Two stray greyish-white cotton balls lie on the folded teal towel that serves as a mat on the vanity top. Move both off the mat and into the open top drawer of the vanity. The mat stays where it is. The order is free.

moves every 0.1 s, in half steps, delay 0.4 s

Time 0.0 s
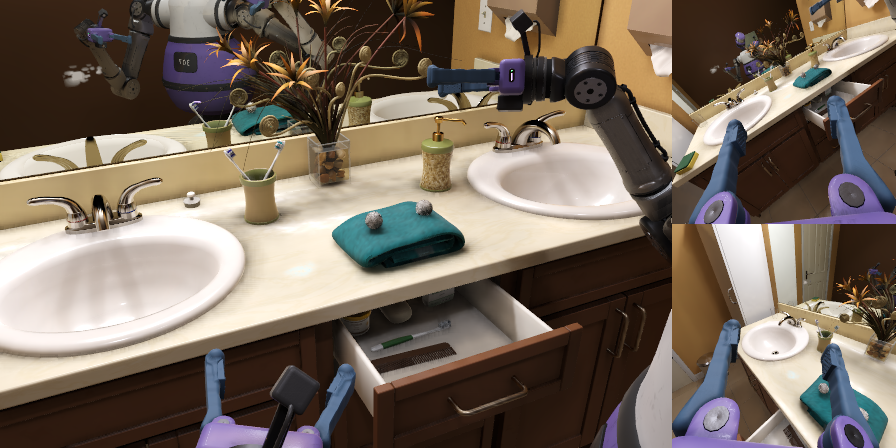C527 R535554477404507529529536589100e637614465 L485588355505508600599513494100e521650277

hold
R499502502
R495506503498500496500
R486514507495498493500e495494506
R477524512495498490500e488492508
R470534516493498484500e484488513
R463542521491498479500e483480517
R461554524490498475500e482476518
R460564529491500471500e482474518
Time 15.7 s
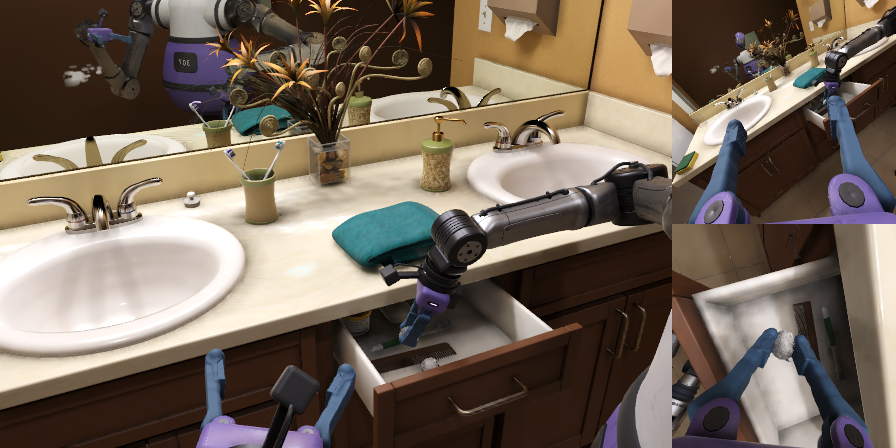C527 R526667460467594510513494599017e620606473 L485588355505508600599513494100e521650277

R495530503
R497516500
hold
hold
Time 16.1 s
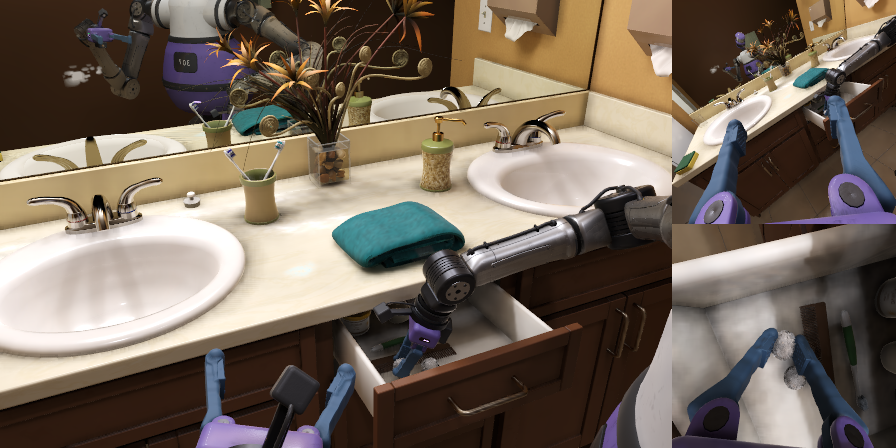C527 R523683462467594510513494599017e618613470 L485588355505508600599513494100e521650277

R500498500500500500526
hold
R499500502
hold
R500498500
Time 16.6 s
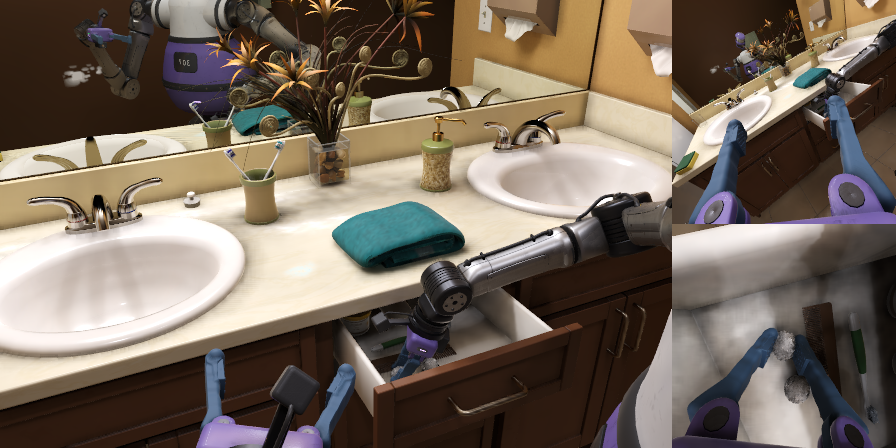C527 R523686462467594510513494599017e618614470 L485588355505508600599513494100e521650277

R503486497
R505470497
R508448497
R511426493
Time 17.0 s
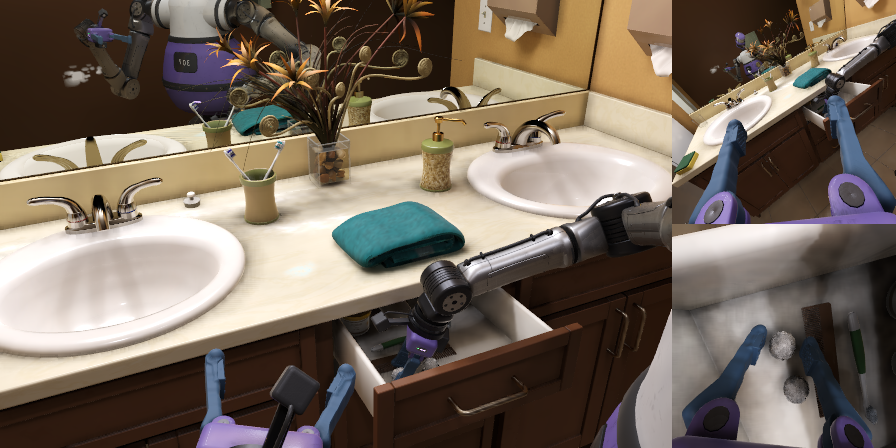C527 R523686463467594510513494599043e617614470 L485588355505508600599513494100e521650277

R513414490
R516408487
R517406486
R517408483
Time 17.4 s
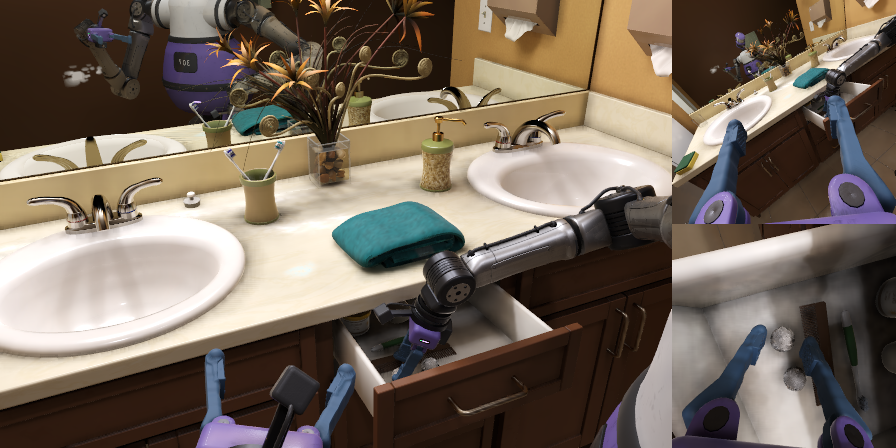C527 R524677462467594510513494599043e620608472 L485588355505508600599513494100e521650277

R518408479
R521410476500500500527
R521418476
R518426476498500499540
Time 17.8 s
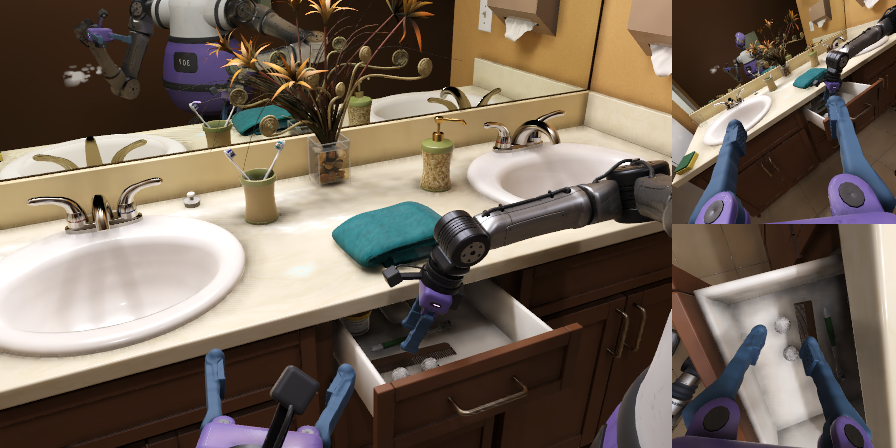C527 R528656459467594511513494599043e623598475 L485588355505508600599513494100e521650277

R513444482498500499535
R508466488
R504484495
R501496498
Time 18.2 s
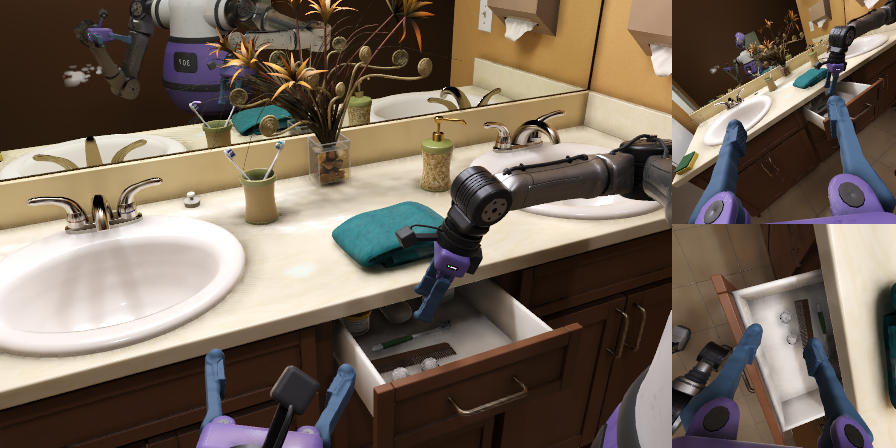C527 R532639454466594511513493599065e625591476 L485588355505508600599513494100e521650277

hold
hold
hold
hold
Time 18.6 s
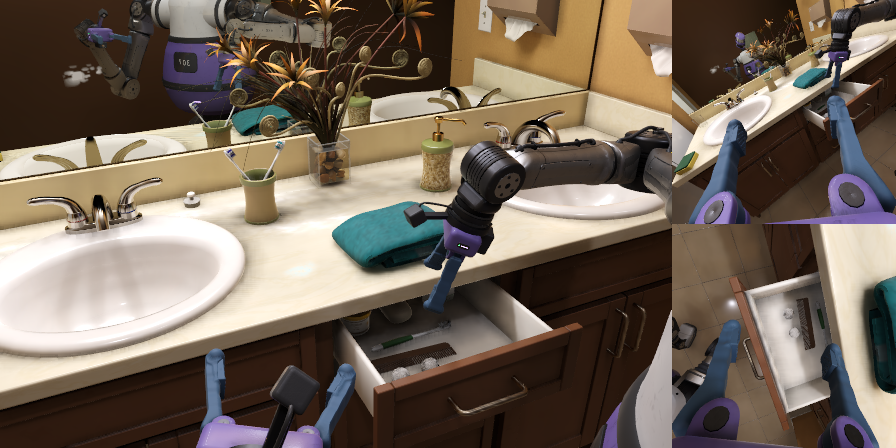C527 R534630451467594511513494599100e626589477 L485588355505508600599513494100e521650277

hold
hold
hold
hold
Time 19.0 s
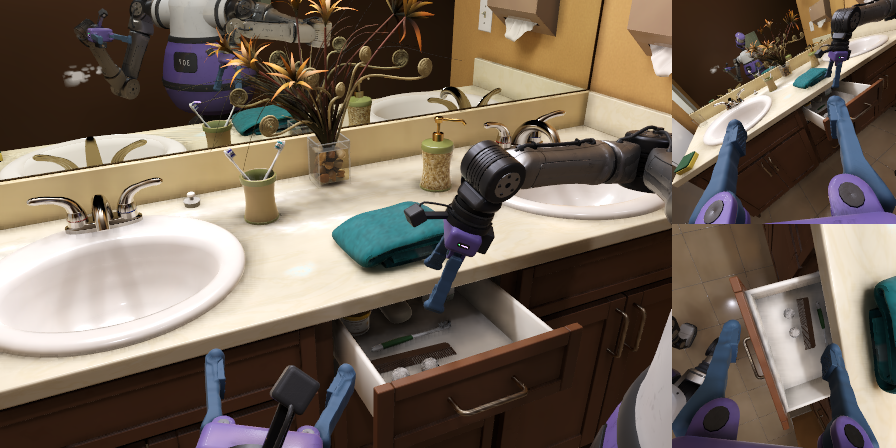C527 R534630451467594510513494599100e625589477 L485588355505508600599513494100e521650277

hold
hold
hold
hold
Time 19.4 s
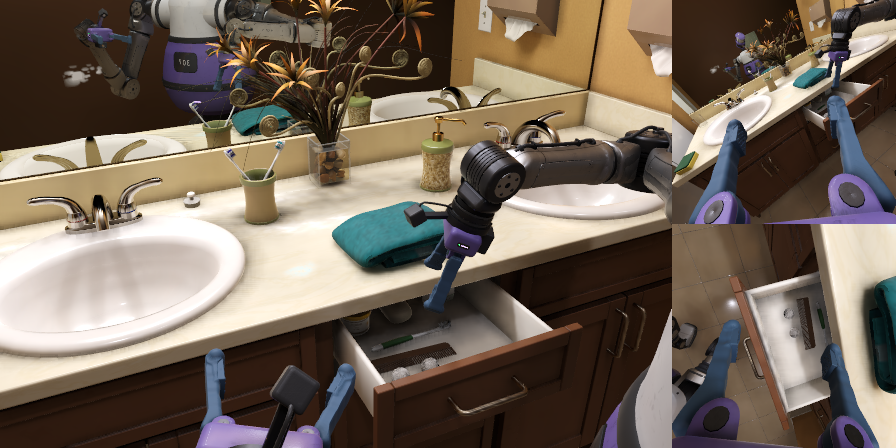C527 R534631451467594510513494599100e625589477 L485588355505508600599513494100e521650277

done
